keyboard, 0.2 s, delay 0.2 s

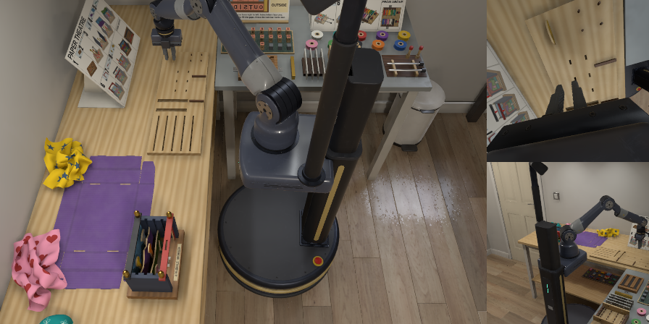R -295 1170 1298, -1 100 -1, 100 1 -2, 18. Base. Camera 1293, 0 83 56, 100 0 0

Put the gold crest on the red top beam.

> a2 f19 w37
